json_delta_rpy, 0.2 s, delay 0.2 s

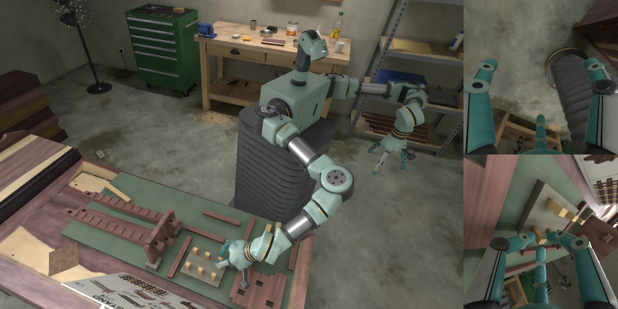R 224 -614 80, -56 -26 -79, -71 -33 62, 23, tips 0 -19 147, 17 10 147, -17 10 147. L 436 121 229, 0 0 -100, 0 -100 0, 142, tips 0 82 147, 71 -41 147, -71 -41 147. Base. Camera 535 -906 969, -52 53 -67, 70 72 3

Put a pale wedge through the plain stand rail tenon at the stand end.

{"right": {"position": {"x": 0.1, "y": 0.0, "z": -1.2}}}
